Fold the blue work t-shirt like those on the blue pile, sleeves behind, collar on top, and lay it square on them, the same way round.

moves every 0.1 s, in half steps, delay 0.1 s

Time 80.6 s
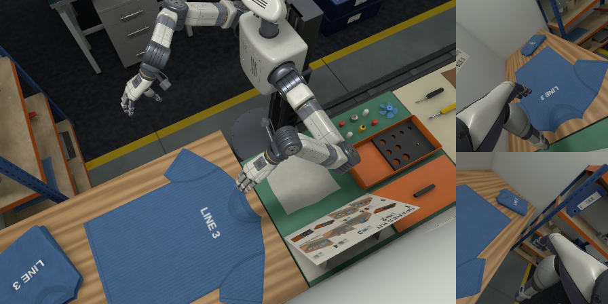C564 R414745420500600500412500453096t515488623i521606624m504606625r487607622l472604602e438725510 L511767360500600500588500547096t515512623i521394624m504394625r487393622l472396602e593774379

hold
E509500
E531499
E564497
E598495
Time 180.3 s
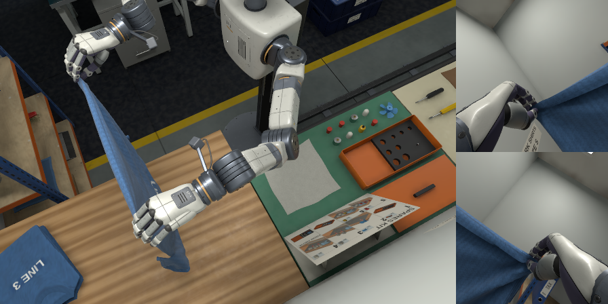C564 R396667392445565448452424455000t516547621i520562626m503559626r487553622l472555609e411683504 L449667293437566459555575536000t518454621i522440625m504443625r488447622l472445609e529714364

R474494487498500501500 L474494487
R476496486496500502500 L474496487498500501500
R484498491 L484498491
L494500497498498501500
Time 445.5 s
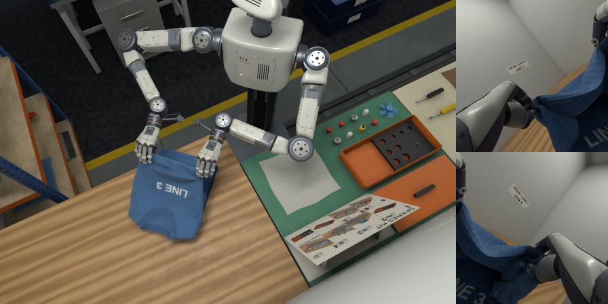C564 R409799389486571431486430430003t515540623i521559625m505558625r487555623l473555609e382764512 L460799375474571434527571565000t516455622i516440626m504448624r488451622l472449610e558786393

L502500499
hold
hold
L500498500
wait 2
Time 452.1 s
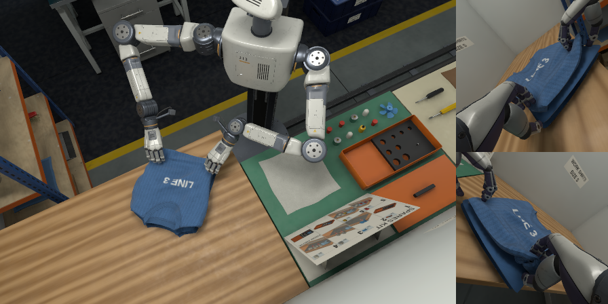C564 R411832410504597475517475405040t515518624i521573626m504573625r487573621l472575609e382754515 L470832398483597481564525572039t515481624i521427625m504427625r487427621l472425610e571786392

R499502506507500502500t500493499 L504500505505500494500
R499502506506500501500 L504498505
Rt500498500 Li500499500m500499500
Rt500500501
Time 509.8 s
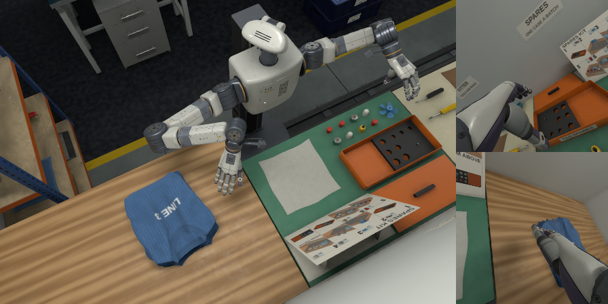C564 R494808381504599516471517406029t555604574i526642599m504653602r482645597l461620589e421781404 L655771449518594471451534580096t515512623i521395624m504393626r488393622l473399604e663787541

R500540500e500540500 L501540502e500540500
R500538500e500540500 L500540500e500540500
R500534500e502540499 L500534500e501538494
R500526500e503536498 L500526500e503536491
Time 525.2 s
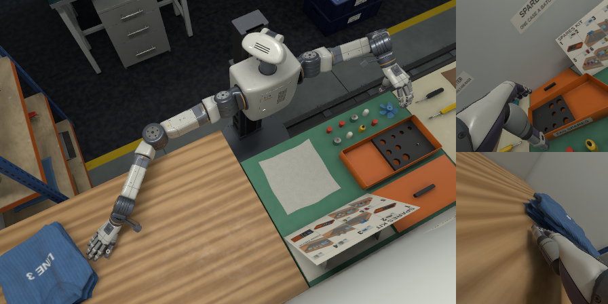C564 R361855316484597483436477427029t555604574i526642599m504653602r483645598l461620589e408811422 L655784449518594471451534580096t515512623i521395624m504393626r488393622l473399604e663800540

Ri501502497
Ri500500499m499502497
Rm499502498
R492502498500500500500i500502497m500502497
R481504496498500501500m500502497
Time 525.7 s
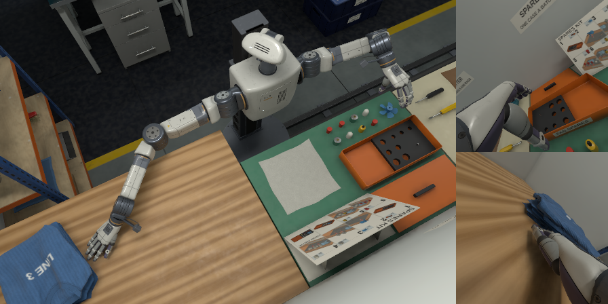C564 R361855316484597483436477427028t555604574i526641600m504654602r483645598l461620589e408811421 L655784449518594471451534580096t515512623i521395624m504393626r488393622l473399604e663800540

R473506496i501503496
R472506497498502501500i501503496m499501499
R473504496497502502500i501503495m499500500
R473504496i500503495
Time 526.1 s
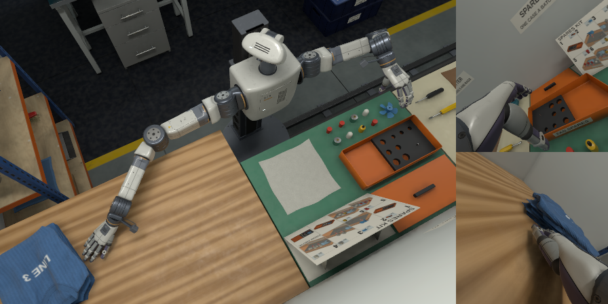C564 R357856315483597482436475427029t555604574i527641600m505655600r483645598l461620589e409810419 L655784449518594471451534580096t515512623i521395624m504393626r488393622l473399604e663800540

R473504496498500501500i500503494
R473504496498500501500m498500500
R473504496i500503496
R473504496497500502500i500502498
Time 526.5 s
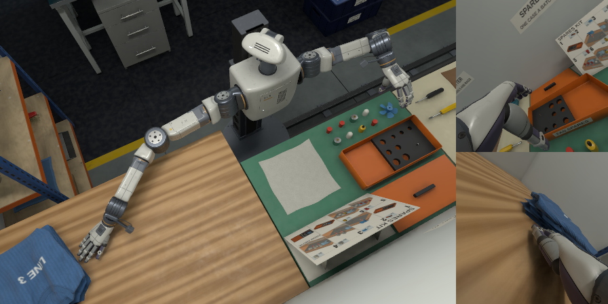C564 R351856314482596480436473428030t555604574i527643598m504654601r483645598l461620589e412809415 L655784449518594471451534580096t515512623i521395624m504393626r488393622l473399604e663800540

R474504498m499499500
R474504498497500502500i500502497
R482502498i500502498m499500500
Ri500500499
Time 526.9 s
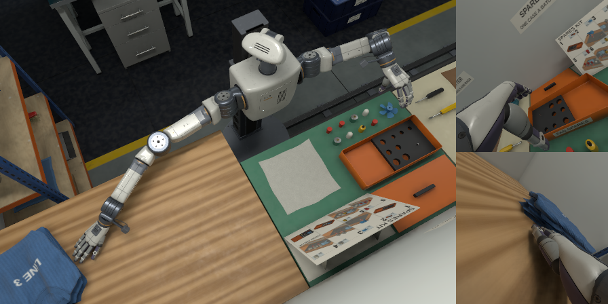C564 R346857314481596478437471428030t555604574i527644596m504653602r483645598l461620589e414808411 L655784449518594471451534580096t515512623i521395624m504393626r488393622l473399604e663800540

Ri500499501
R500500500m500500501
Ri500499501m500501500
hold
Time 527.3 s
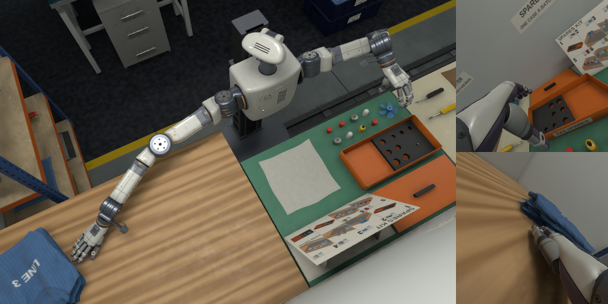C564 R345857313480595478437470428030t555604574i527644596m504653603r483645598l461620589e415808410 L655784449518594471451534580096t515512623i521395624m504393626r488393622l473399604e663800540

R497502499m500501498
R493502500498500501500
R490504499m500500499
R486506500498500501500m499502497
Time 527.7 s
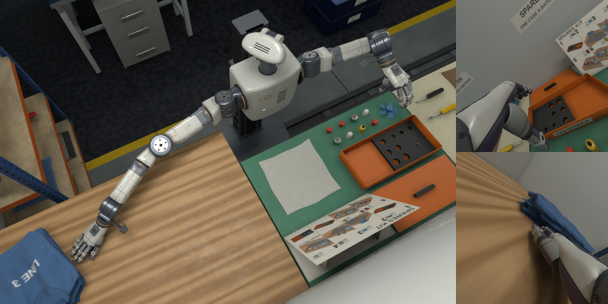C564 R344857313480595477437469428029t555604574i527643597m505652604r483645598l461620589e416809409 L655784449518594471451534580096t515512623i521395624m504393626r488393622l473399604e663800540

R490506499498502501500
R494504502m499503496
R498502501m498503496
R498502501502500499500m498503495
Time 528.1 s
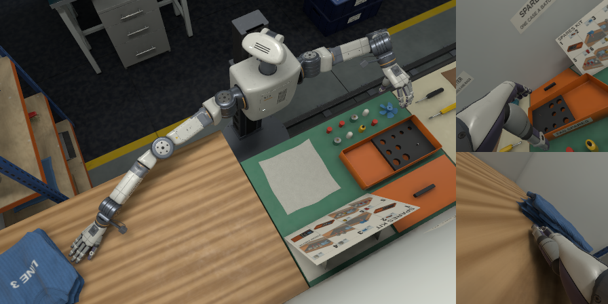C564 R342857313478594476437467429029t555604574i527643597m505652604r483645598l461620589e417810407 L655784449518594471451534580096t515512623i521395624m504393626r488393622l473399604e663800540

Rm498503495
Rm498503495
Rm498503494
R501500502m499504493
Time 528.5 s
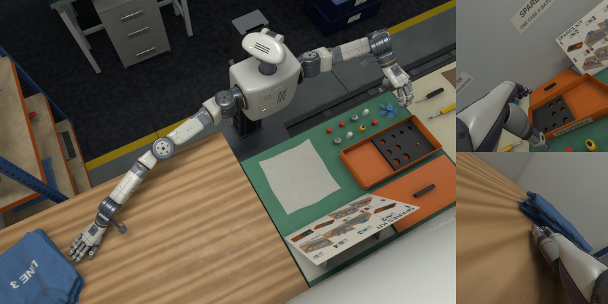C564 R342858313478595476437467429029t555604574i527643597m504653603r483645598l461620589e417810407 L655784449518594471451534580096t515512623i521395624m504393626r488393622l473399604e663800540

R510498508503500498500m499505492
R519494514504500495500m499505491
R525488519504500495500m501503496
R526486521504500495500m501501499
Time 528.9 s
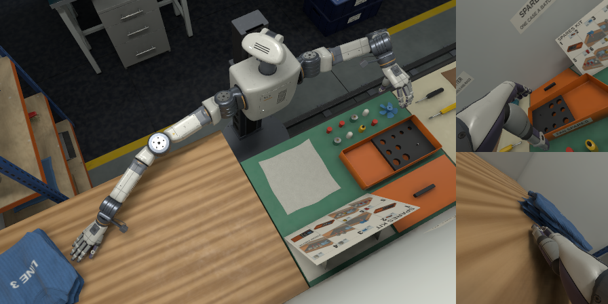C564 R345857315480595478437470429031t555604574i527643597m503656599r483645598l461620589e414809411 L655784449518594471451534580096t515512623i521395624m504393626r488393622l473399604e663800540

R535476527505500497500m501500500
R544458538505498497500e461516571
R550440546505498497500
R549434549507498496500m500498502
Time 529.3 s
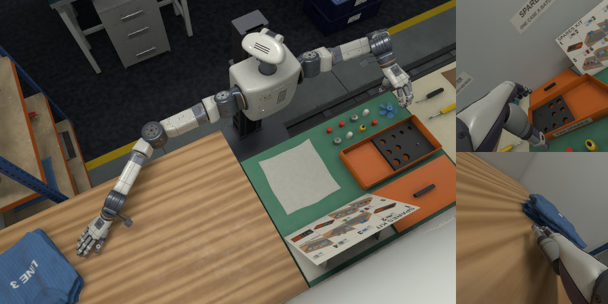C564 R352851321482596480436474427031t555604574i527643597m504656600r483645598l461620589e407811424 L655784449518594471451534580096t515512623i521395624m504393626r488393622l473399604e663800540

R551438548507498496500
R553440547507498496500
R556442552507498496500
R560442554508496494500
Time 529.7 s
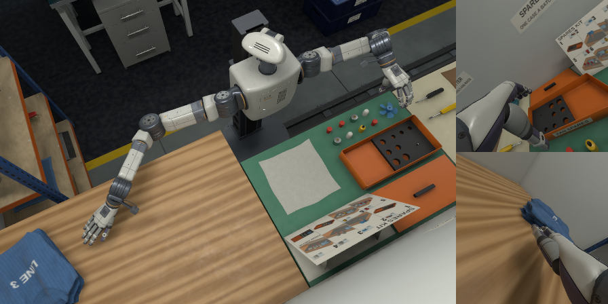C564 R363838331485597483436477426030t555604574i527643597m504654602r483645598l461620589e402814436 L655784449518594471451534580096t515512623i521395624m504393626r488393622l473399604e663800541

R564444556510496493500
R565444555509496492500e495510522
R565446555507496493500
R566446557508494494500
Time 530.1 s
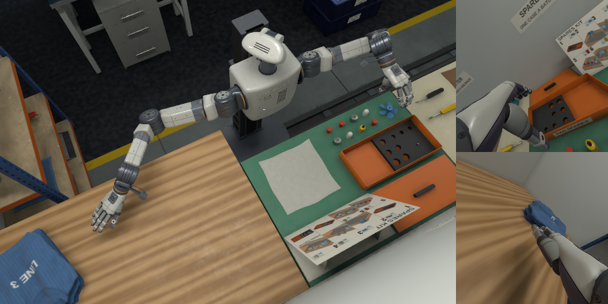C564 R375826342489599487437483424030t555604574i527643597m504654602r483645598l461620589e401815443 L655784449518594471451534580096t515512623i521395624m504393626r488393622l473399604e663800541

R568444556510494493500
R566444557510494493500
R565446555510496493500
R565446555510496493500e502500489
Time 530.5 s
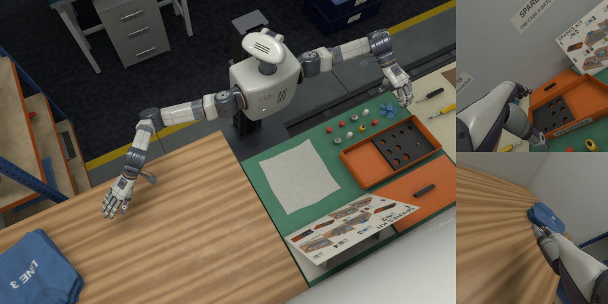C564 R388815354492599491439488422030t555604574i527643597m504654602r483645598l461620589e400816446 L655784449518594471451534580096t515512623i521395624m504393626r488393622l473399604e663800540

R567444554510494493500e502490484
R567444554510494493500e498478494
R551460541e497474499
R528482517
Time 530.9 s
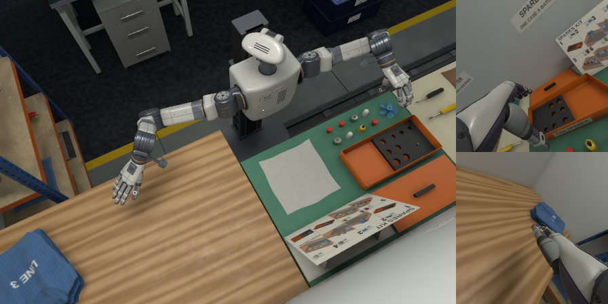C564 R401803367496600496440494420030t555604574i527643597m504654602r483645598l461620589e400813445 L655784449518594471451534580096t515512623i521395624m504393626r488393622l473399604e663800540

hold
hold
hold
hold
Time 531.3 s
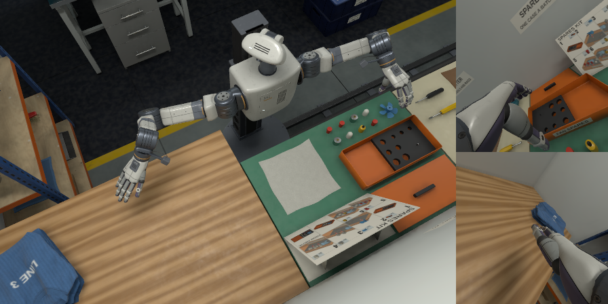C564 R402802367496600497440496420030t555604574i527643597m504654602r483645598l461620589e400812445 L655784449518594471451534580096t515512623i521395624m504393626r488393622l473399604e663800540

R500500500
R500498500e500496500 L500498500e499494503
R500490500e500488500 L500490500e499486503
R500478500e500478500 L500478500e499476503
R500468500e500468500 L500468500e498466501
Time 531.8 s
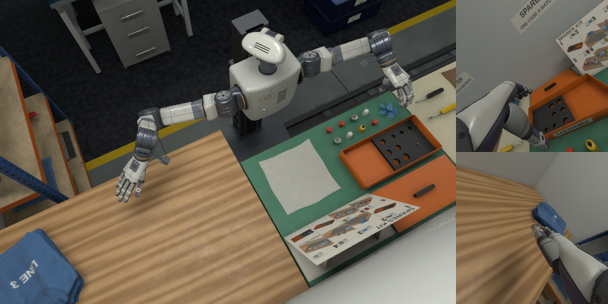C564 R402802367497600498440496420030t555604574i527643597m504654602r483645598l461620589e400811444 L655783449518594471451534580096t515512623i521395624m504393626r488393622l473399604e663799540

R500458500e501460497 L500456500e501460497
R500448500e500456493 L500448500e503456491
R500448500e501454494 L500448500e503454493
R500448500e501452497 L500450500e501452497
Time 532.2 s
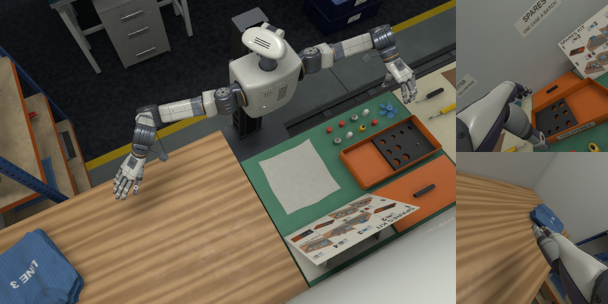C564 R402793367497600498440496420030t555604574i527643597m504654602r483645598l461620589e400804444 L655774449518594471451534580096t515512623i521395624m504393626r488393622l473399604e663792539

R500456500e500454500 L500456500e498454501
R500462500e500462500 L500462500e500462500
R499466498e501464502 L500466500e501464502
R500458500e500458500 L500458500e500458500
